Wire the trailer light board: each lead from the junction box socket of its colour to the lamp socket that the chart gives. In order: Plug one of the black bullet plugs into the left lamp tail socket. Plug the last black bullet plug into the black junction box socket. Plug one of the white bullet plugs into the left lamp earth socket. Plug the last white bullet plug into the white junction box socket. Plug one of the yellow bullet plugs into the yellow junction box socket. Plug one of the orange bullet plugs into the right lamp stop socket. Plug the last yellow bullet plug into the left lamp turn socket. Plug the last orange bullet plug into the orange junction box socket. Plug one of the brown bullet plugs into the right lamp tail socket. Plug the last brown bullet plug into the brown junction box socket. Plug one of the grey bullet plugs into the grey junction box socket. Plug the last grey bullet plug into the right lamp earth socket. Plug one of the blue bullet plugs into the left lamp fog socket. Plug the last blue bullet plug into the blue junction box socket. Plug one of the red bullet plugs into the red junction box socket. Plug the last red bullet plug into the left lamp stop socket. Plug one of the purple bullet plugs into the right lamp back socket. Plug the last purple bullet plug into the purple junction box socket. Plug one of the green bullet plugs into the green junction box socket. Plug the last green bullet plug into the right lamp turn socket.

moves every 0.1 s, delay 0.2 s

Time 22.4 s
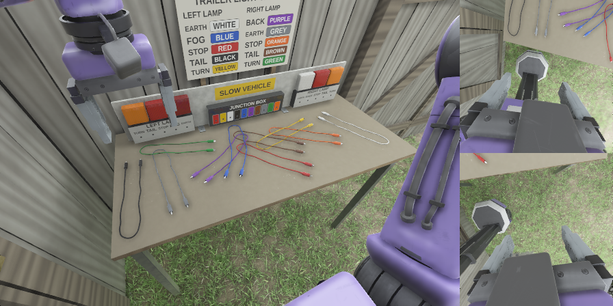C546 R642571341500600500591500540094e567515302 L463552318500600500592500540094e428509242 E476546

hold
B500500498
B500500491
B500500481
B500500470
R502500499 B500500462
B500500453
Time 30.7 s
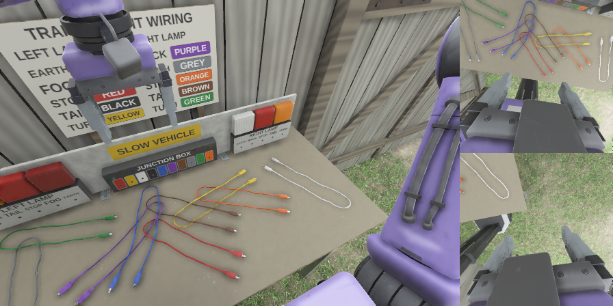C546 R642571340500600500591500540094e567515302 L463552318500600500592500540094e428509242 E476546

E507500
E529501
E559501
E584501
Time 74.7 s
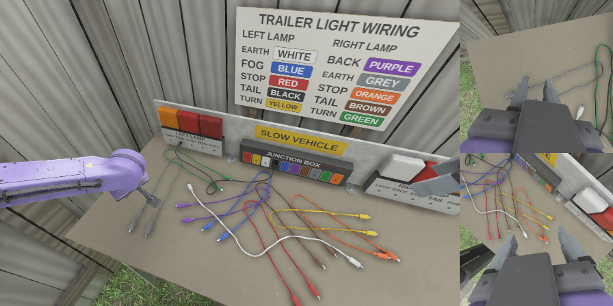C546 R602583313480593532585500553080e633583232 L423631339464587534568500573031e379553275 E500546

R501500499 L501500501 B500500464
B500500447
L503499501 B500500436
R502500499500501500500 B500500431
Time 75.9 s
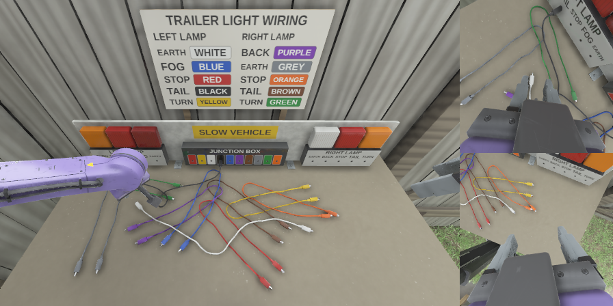C546 R602583313480593532585500553080e633583232 L423631340464587534568500573031e380553276 E500546

hold
hold
hold
hold
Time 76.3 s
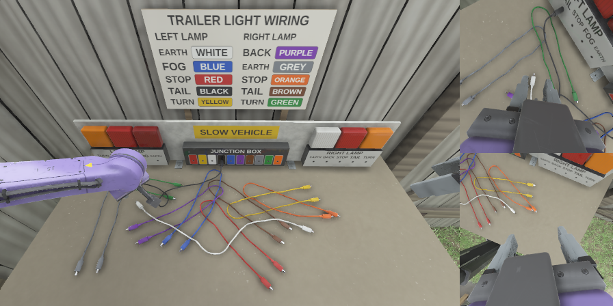C546 R602583313480593532585500553080e633583232 L423631339464587534568500573031e379553275 E500546

L500506499e500507500
L501513499
L502523498
L503528498
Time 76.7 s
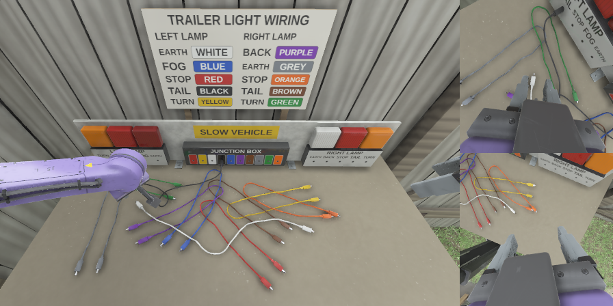C546 R602582313480593532585500553080e634582232 L423631339464587534568500573031e380552275 E500546

L503527497
L502521497
L501512498
hold
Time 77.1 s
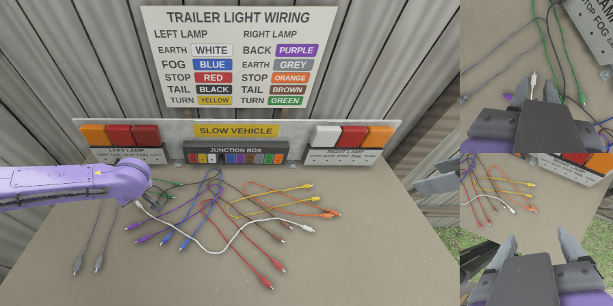C546 R602581313480593532585500553080e634582232 L424639339464587534568500573031e381554278 E500546

hold
hold
hold
L500506501
L499513501
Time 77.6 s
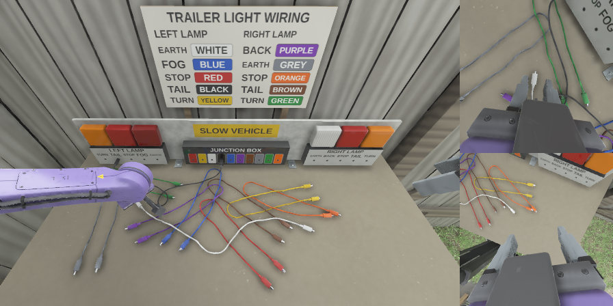C546 R602581313480593532585500553080e634582233 L424641338464587534568500573031e381555279 E500546

L498523501e502511507
L497530502500499500500
L497529502
L497523501
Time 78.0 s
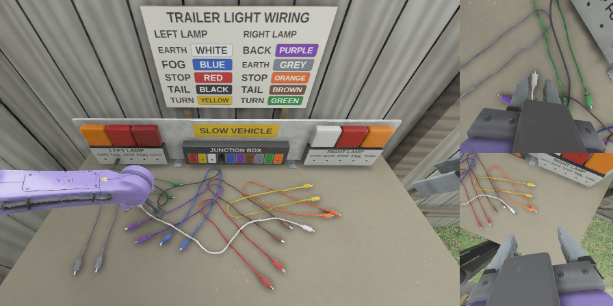C546 R602581313480593532585500553080e634582233 L424645339464587534568500573031e382556280 E500546

L498514500
L499506499500500500469
L500502500
L500500500
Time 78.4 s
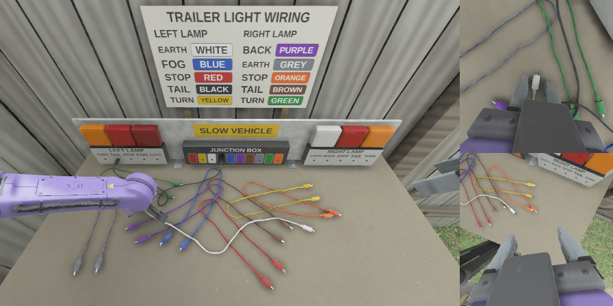C546 R602581313480593532585500553080e634582232 L423652339463587533568500574031e383559283 E500546

hold
L500499500
L500492500
L500482501500501500500
L501468506500505500500
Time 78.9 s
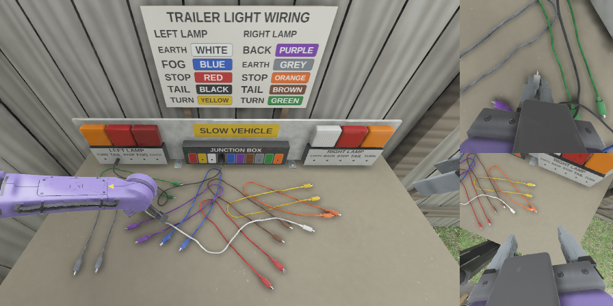C546 R602581313480593532585500553080e634582233 L423653339463587533568500574011e383559283 E500546

L504460512500512500500e490491483
L507460524500523500500e489495482
L511468534500533500500e488503484
L513479543500541500500e491506489
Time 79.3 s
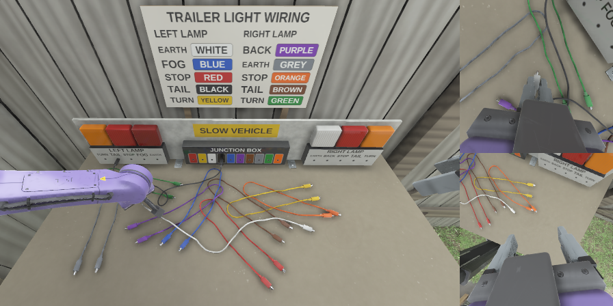C546 R602581313480593532585500553080e634582233 L423643341466587536573500568011e381557280 E500546

L514490546501544500500
L514500546501542500500
L512506544501537499500
L510511540501528499500
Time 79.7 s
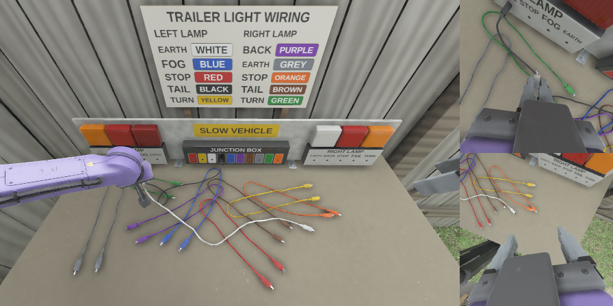C546 R602581313480593532585500553080e634582233 L428636354484587546595500531011e379558276 E500546

L507513536501519499500
L504513528
L502512519
L501507511
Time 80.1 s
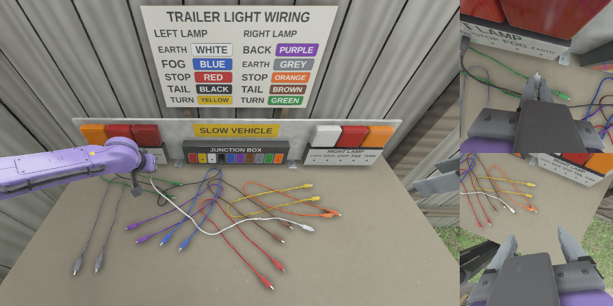C546 R602581313480593532585500553080e634582233 L431639367500587549600500501011e381559280 E500546

L500504504500501500500
hold
hold
hold
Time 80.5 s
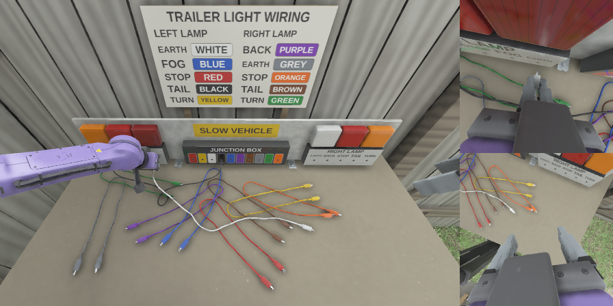C546 R602581313480593532585500553080e634582233 L431641371501587550600500499011e383560283 E500546

hold
L499500505
L498500509
L498500512
L499501513501500500500
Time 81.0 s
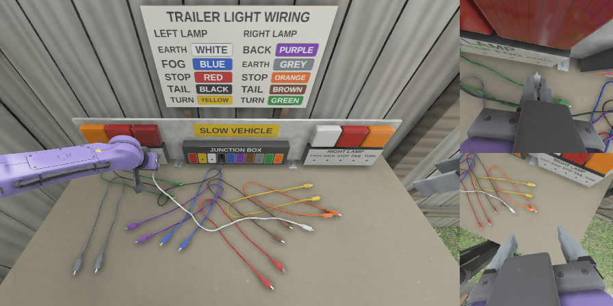C546 R602581313480593532585500553080e634582233 L431642371501587550600500498011e383560283 E500546

L500500514
L500500516502500500500e506504508
L500499518503500500500e507505509
L500500521504500500500
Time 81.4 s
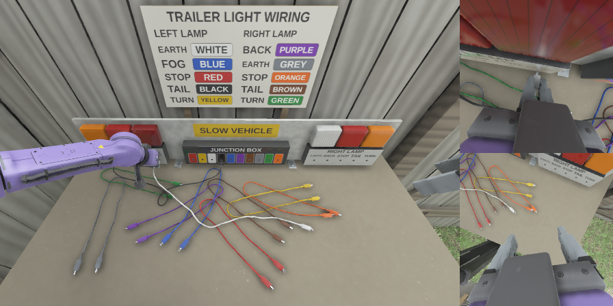C546 R602581313480593532585500553080e634582233 L430642375501587550600500498012e385560285 E500546

L500500519
L500500515
L500500508501500500500
R500502505 L500500502500500500500
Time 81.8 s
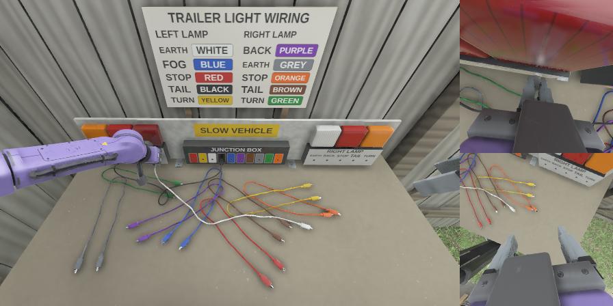C546 R602581313480593532585499553080e634582234 L431642379501586550600500498012e387561289 E500546

L500500500
L501500500500500500500
R500500501 L500500500
hold
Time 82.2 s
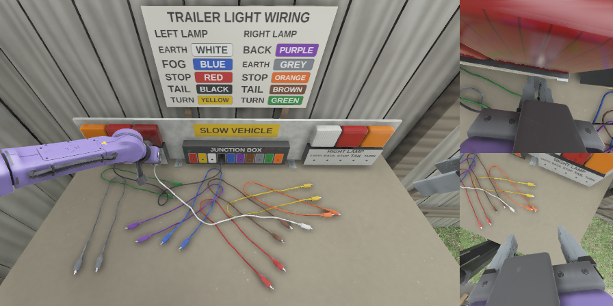C546 R602581313480593532585500553080e634582233 L431642378501587550600500499011e387561287 E500546

L501500501
hold
L501500501500500500512
hold
hold
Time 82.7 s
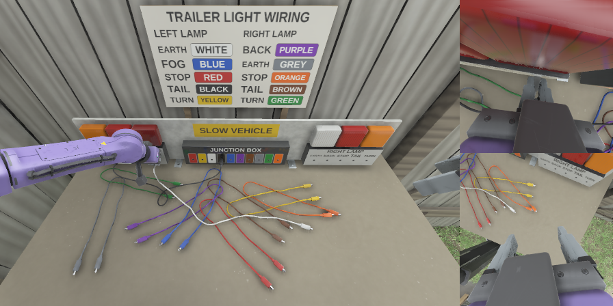C546 R602581313480593532585500553080e634582233 L430642378501587550600500499011e386560287 E500546

hold
L500495497
L499487492
L505479485500503500500
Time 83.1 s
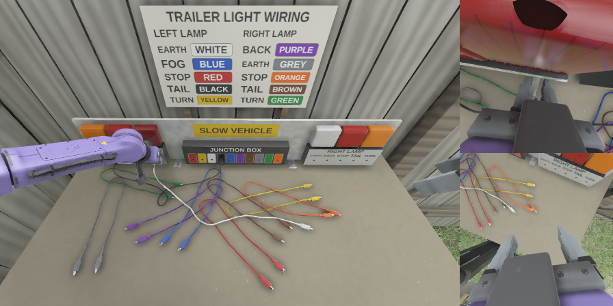C546 R602581313480593532585500553080e634582233 L431642378501587550600500499023e386560287 E500546

L516473478500507500500
L535476473500515500500e491495488
L555484470500523500500
L571494469500530500503
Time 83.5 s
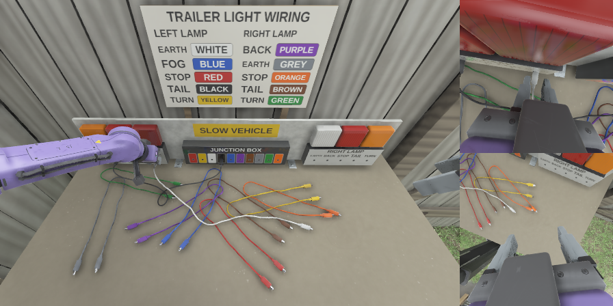C546 R602581313480593532585500553080e634582233 L432637374502587550600500496023e384558284 E500546

L580499469500534500500
L583501468500536499500e518498519
L584501467500536499500e522500522
L583502466500536499500e526503525
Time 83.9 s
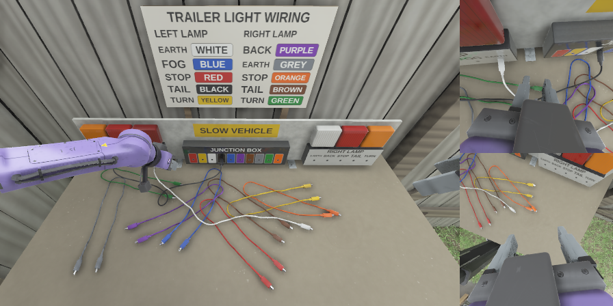C546 R602581313480593532585500553080e634582233 L452633365516587547595500468026e385557285 E500546

L583502466500536500500e530503527
L583501466500536500503e536503529
L582501466500536499500e539506529
L582502466500536499500e544509529
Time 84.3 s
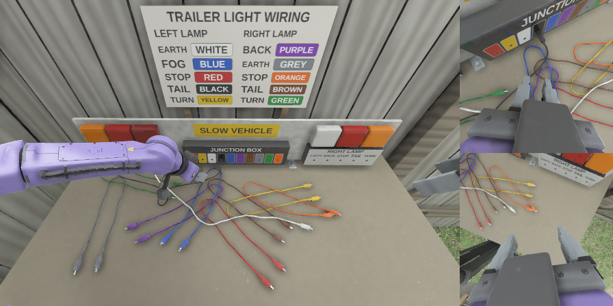C546 R602581313480593532585500553080e634582233 L479633354533587537574500433026e393557292 E500546

L581502465500536499500e547513528
L581503465500536499500e552518527
R500500500 L581505465500536499500e557522525
L580508465500535499500e561528522
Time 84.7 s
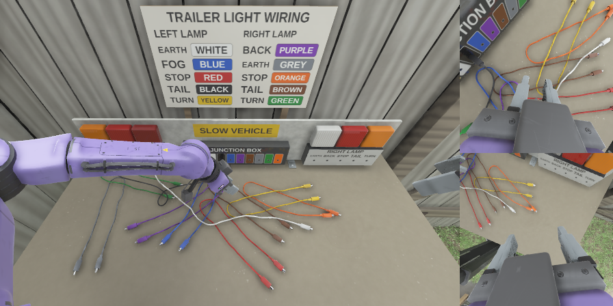C546 R602581313480593532585500553080e634582233 L505634343545587521542500409029e407559302 E500546

L580510465500535499500e564529517
L578511466500535499500e569533512
L575511467500534499500e573533506
L566510471500530499500e567531500
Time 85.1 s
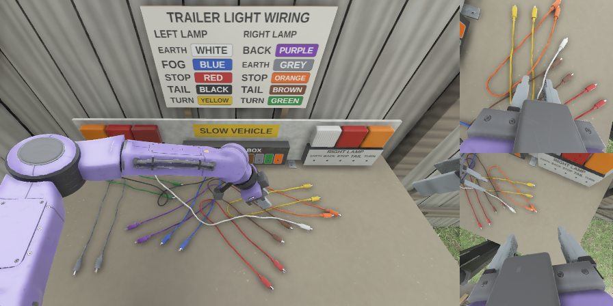C546 R602581313480593532585500553080e634582233 L531636331550587502503500400029e425567309 E500546

L551508477500523499500
L532505485500514499500
L516502493500507500500
hold
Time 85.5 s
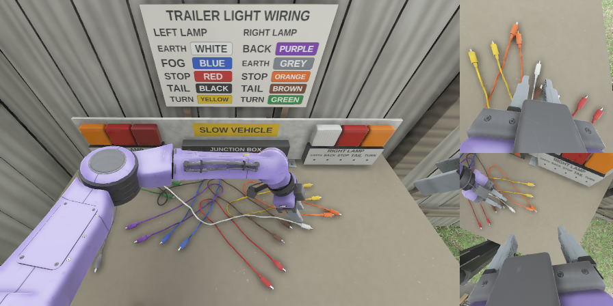C546 R602580313480593532585500553080e633581233 L553638321547587484469499405029e447575310 E500546

hold
hold
hold
L500504500
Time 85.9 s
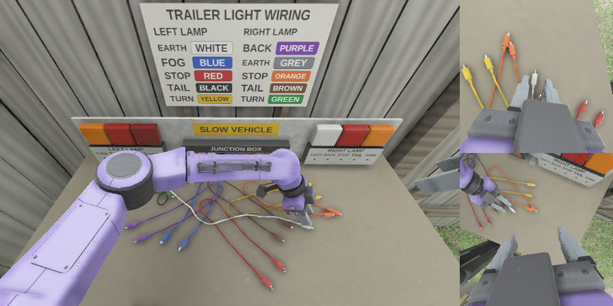C546 R602580313480593532585500553080e634581233 L557639320546587481463499407029e452576309 E500546

L501508500
L502516499501499500500
L504522499
L504526499501498500500
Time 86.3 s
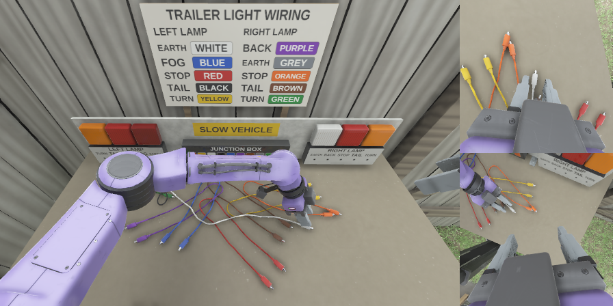C546 R602580313480593532585500553080e634581233 L557640320546586481463499407029e452577309 E500546

L505526499
L503522499500498499500
L502515500
L501508499
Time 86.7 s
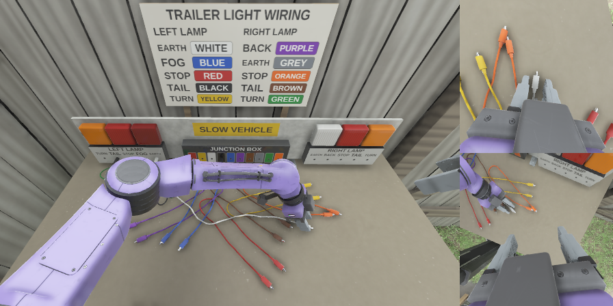C546 R602580313480593532585500553080e634581233 L559648319547587482464500407029e454580308 E500546

L500504499500500500470
hold
L500500500
hold
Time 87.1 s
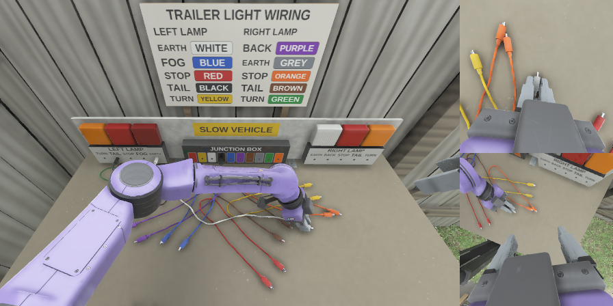C546 R602580313480593532585500553080e634581233 L559651319547586483465500406012e455582308 E500546

L500499500
L500492500e497498500
L499482501500499500500e497492502
L493468504500495500500e486480504
L485458509500488500500e478468507
L471453518500478500500e463457506
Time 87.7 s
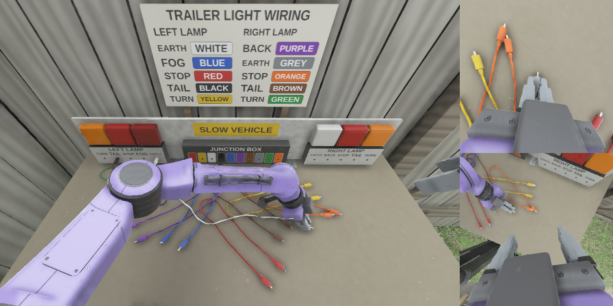C546 R602580313480593532585500553080e634581233 L559650319547586483465500406011e454582308 E500546

L458455526500469500500e454450503
L447459532500461500500e448444497
L441465536499457500500e451444491
L438473537499454500500e456446486
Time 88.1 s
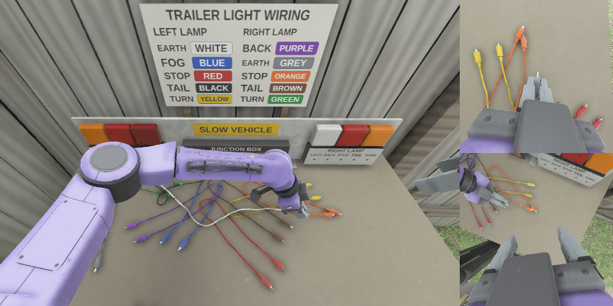C546 R602580313480593532585500553080e633581233 L552636324550586493485501401011e444569310 E500546

L437481538499453500500e464450482
L435490538499453500500e472455481
L434499538500453500500e479461481
L432507539500452500500e486469483
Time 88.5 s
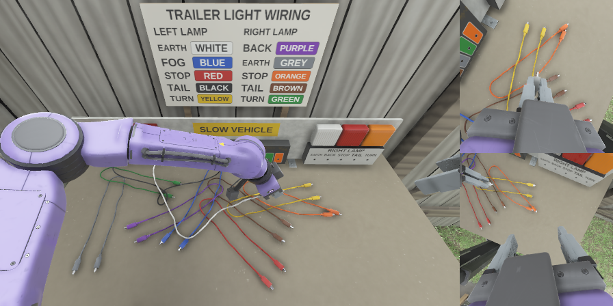C546 R602580313480593532585500553080e634581233 L533626336548586517534500406011e430552307 E500546

L431514539500451500500e492477487
L430519539500451500500e497484491
L431522538500452500500e501490495
L436523537500456501500e505498500
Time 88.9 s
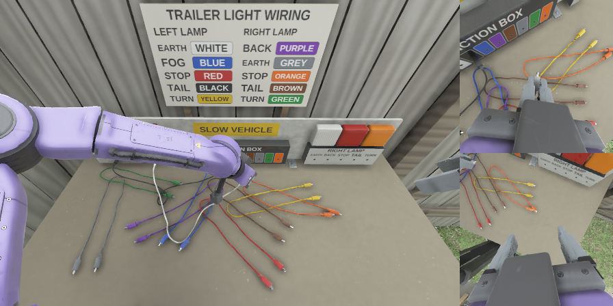C546 R602580313480593532585500553080e634581233 L511627348533586539577500436011e423541301 E500546

L444523535500461501500
L458522534500471501500
L472521532500480500500
L485517526500489500500
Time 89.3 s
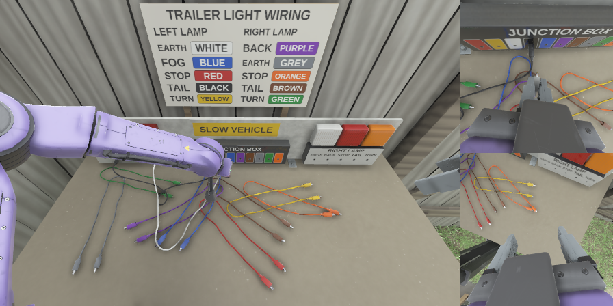C546 R602580313480593532585500553080e634581233 L490634360510586549598499481011e424539300 E500546

L493512519
L498507510
hold
hold
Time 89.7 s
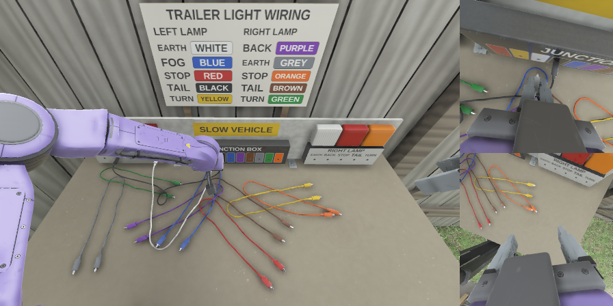C546 R602580313480593532585500553080e634581233 L483640369501586550600499499011e427543303 E500546

L500500500
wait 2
L500500505
L499500509501500500500
L499500512
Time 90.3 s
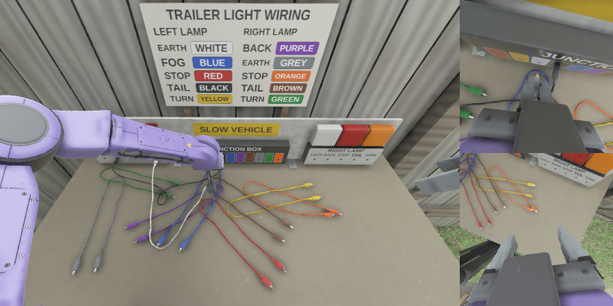C546 R602580313480593532585500553080e634581233 L483640370501586550600499499011e427544303 E500546

L499500513e500507503
L500500514502500500500e501507503
L500500516e502509504
L500500518503500500500e504508504
